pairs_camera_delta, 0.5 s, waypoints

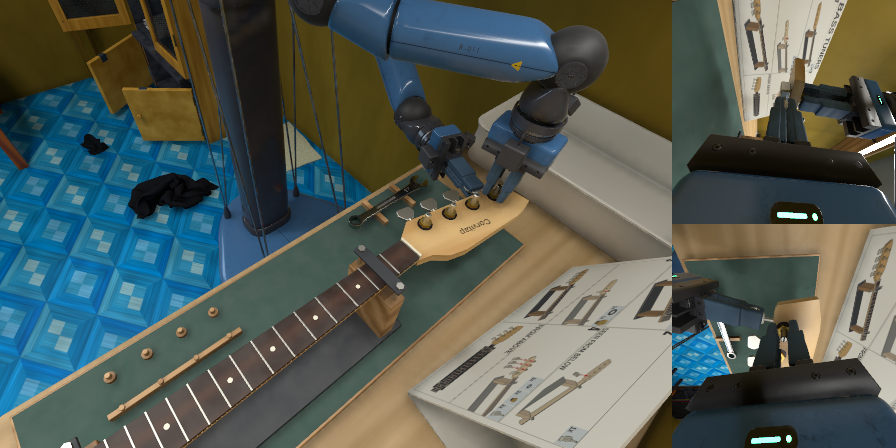R 268 -57 630, -6 62 78, 75 55 -38, 16. L 245 -66 684, 37 74 -56, 6 -62 -78, 4. Base. Camera 605, 6 -62 -78

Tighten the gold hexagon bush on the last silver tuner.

R: position x=+0 y=+0 z=+0 rotation rx=-1.3 ry=+14.5 rz=+18.3 grip=-16 | L: position x=+0 y=+0 z=+0 rotation rx=+0.1 ry=+0.1 rz=+0.0 grip=-4 | base forward=+0 left=+0 turn_left=+0.0
